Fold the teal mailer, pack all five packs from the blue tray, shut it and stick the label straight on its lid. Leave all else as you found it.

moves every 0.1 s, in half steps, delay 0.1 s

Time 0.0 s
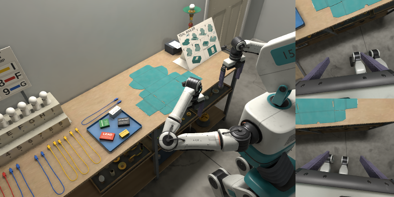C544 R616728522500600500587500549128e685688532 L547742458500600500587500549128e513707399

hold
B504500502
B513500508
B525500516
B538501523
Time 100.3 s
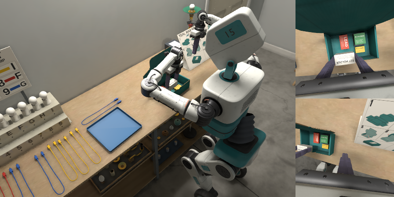C544 R573724599487598488570518569000e650687596 L528745542491599510571500571075e493690474

L500570500
L500582500
L500574500
L500562500
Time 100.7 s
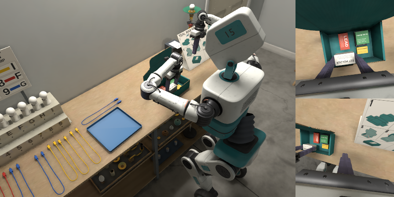C544 R573724600487598488570518569000e650687596 L528757542491599510571500571075e492697474

L500546500500500500510
L500526500500500500508
hold
hold
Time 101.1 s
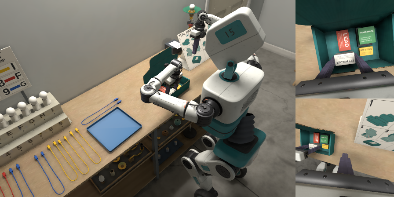C544 R573724599487598488570518569000e650687596 L528768542490599510571500571084e491702474

hold
hold
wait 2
R475506492502494498540 L500454500
R448510483504490498540 L498410500500500500503
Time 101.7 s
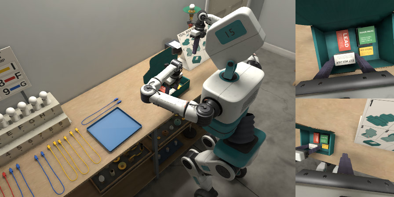C544 R573724599487598488570518569000e650687596 L528768542490599510571500571083e491702474

R438512478504488498540 L488394499500502500500
R440512480504488500540 L476404496500504496510
R440512482504488500540 L449422493499508492500
R438512482504488500540 L423442490499512488510
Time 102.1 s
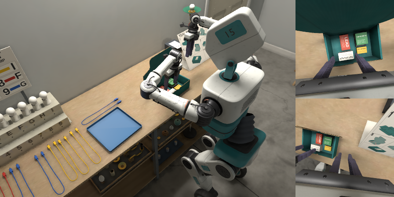C544 R561726596490599489564515575039e638686596 L525747542492599510572499569092e491692472

R436510486504488500540 L408454489499512488500
R437508496504486502533 L406456489499514488507
R443502512504480502500 L407456491499516488500
R448498523502478502500 L407460499499518490500
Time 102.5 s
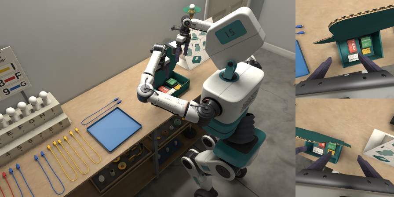C544 R547728593491599491556512582111e624685593 L507736540502599510578492562109e487691463

R449494517502480502500 L416468522499524494500
R448494505502482504500 L432476547500530500500
R450496483 L482486566502524504500
R458498464502496502500 L529494571502514504503
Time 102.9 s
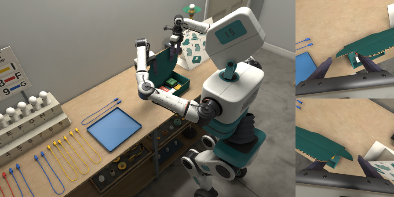C544 R536728596492599491543512590111e612684588 L489728544510599508587487548109e490688468

R475498470 L533498549500506504500
L514500519500502504500
hold
hold
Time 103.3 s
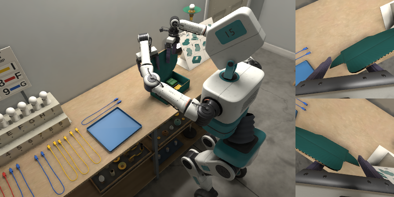C544 R530727591492599492541511591111e606683585 L493727554509599508590489541112e497686478

hold
hold
R502500500498514498496 L500500498500486498495
R504500500498528498491 L500500496498472496490
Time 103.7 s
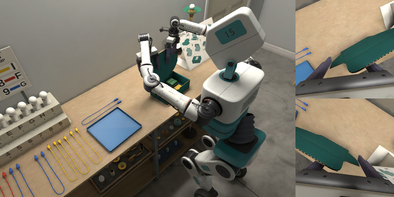C544 R530727591491599492542511590111e607683585 L493728554508599509590489543112e496686478

R508500495498534496500 L503500492498466496500
R511500491496536496492 L509500489496466498482
R511502489496536496500e517490504 L513500489496464498500
R509502485496536498483e517492506 L517500490498464496483
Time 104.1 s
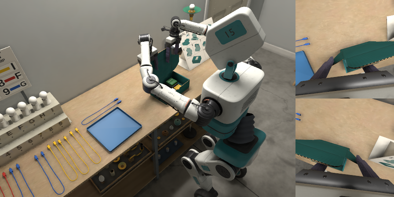C544 R532727589491599491563512576094e608683586 L494728552508599508576488564094e495686476

R508500479492536501500 L521500492501464490500
R503498472486534505475 L528498497507468485475
R499498470485522510500 L530498501510480483500
R491498469485508514488 L531498509513492485488
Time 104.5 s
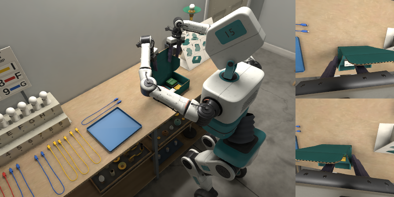C544 R534727585487598487580518557053e613683589 L499727550513598513557482580053e492688472

R492500477 L523500510
R497502490494500503515 L510502503504500496515
R524500516 L485500475
R550496537498498502500 L463496449e477500448
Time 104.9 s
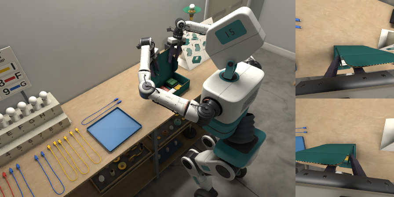C544 R533728582482597482580525555047e616685590 L502728551518597518555475580045e490690469

R552480533 L467480451
R533460513500500500495 L485460465498500500518
R516434494504498500500 L485440469494496503500
R503416486510496499477 L472430465492490505524e513442491
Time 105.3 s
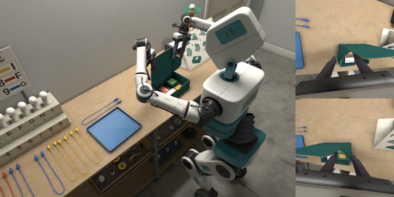C544 R542721587481597482579526555060e624684593 L496722541518597518554475580073e487688461

R484418477520494498500 L446458457487482507500e514438481
R467430473528492499481 L419496450483476510506e506462479
R457442472532488499500 L407528449483474510500
R453446474532488499482e454442446 L415540456487476509500
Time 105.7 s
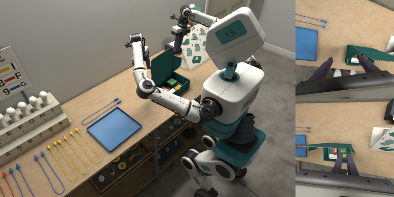C544 R538704582482598497576516563018e618674587 L483715532510599510543486589100e489678457

R446450485532490501500e452446440 L449530473492486505500
R440458500530490501500
R436486528518494500500 L498500500
R440512546 L498500502500500502500
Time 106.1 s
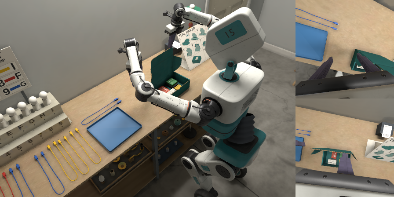C544 R526695580482597517571501571000e607663574 L474720527507600506536492593100e488680455

R463516536502500502500
R487506513
hold
hold
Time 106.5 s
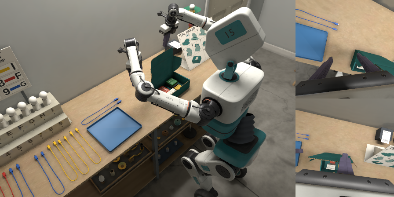C544 R519697586482597518571500571000e599664569 L474720527506600506536492593100e488680455

R507502491496500496500
R516504482493500493500
R520510478493500495500
R520518478
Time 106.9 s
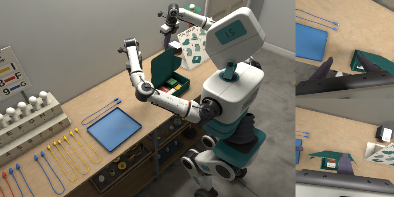C544 R521698583485598516571500571000e599664569 L474720527506600506536492593100e488680455

R520522480
R522522480
R535524464500500498500 L500500500
R549532451
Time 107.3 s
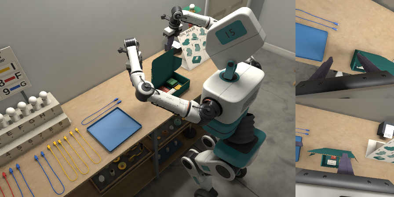C544 R526700578484598515571501570000e604665574 L474720527506600506536492593100e488680455

R553548447
R547564451
R527574471
R507570493e510522519
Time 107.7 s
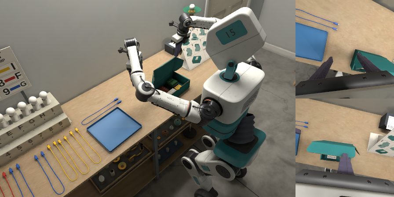C544 R538708567484597516571500571000e613667581 L474720527506600506536492593100e488680455

R494560505
R489556509
R483554516502500504500
R478548520509500509500
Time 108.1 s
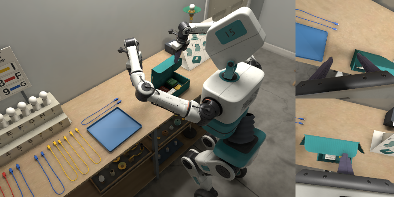C544 R537720568485598515571500571000e615671584 L474720527506600506536492593100e488680455

R476542522513500513500
R478538522513500513500
R483526516509500509500
R499510506 L502502504
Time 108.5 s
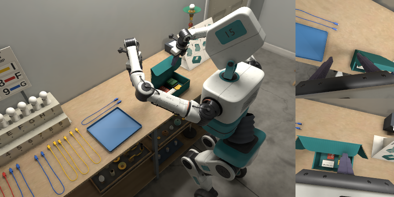C544 R532728572476594524571500571000e616675587 L474720527506600506536492593100e488680455

R533486491496500500500 L510508517502498496500
R565464484492500499500 L519516534505498493500
R581466508480498500500 L526518542507498493500
R580480538470498499500 L528518541506496495500
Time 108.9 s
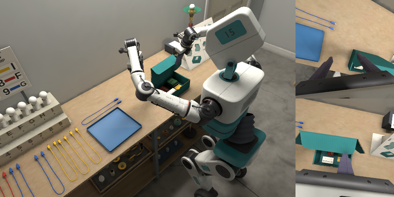C544 R541723571475595520570503571000e622674589 L477722532509599509534489593100e488681457

R570496557464496500500 L530514541504496496500
R554504561462496500500e574542521 L534512539504498496500
R542514562462496502500e558540514 L536510537
R526522564464494502500 L538506536
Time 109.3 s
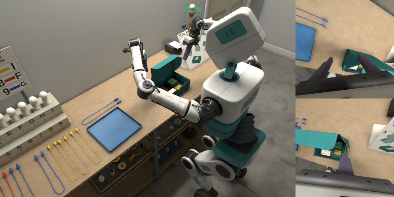C544 R555723583474596493569523569000e641682595 L483726540512599512532485594100e489683462

R494530561472494503500 L538504534
R463532552480496502500 L535504531
R467520529 L522502518
R487508511
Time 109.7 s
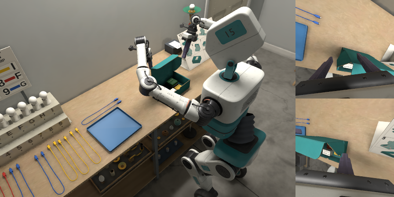C544 R553729594474593473565538566000e641690597 L491726547512599512532485594100e491682467

hold
hold
R478500478500502500500 L526502520
R458500458 L554500539
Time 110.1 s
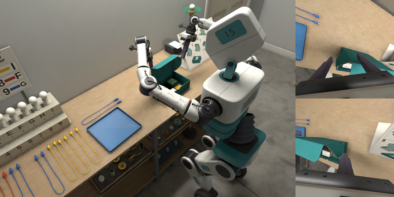C544 R552729595473593474566537565000e639690597 L492726548512599512532485594100e492682468

R457502450 L560500540
R465504455 L551500531
R481504466 L538502516
R498506476 L526502503
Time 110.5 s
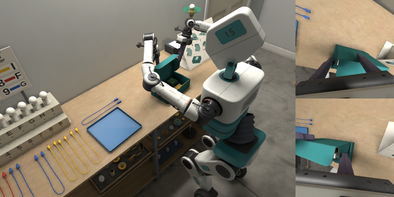C544 R543729585474593474566537565000e633690596 L503726555512599512532485594100e496682475

R506508481 L519502492
R512512483e518500502 L517504486
R520520476 L522514478
R529530469 L529524471e481506468
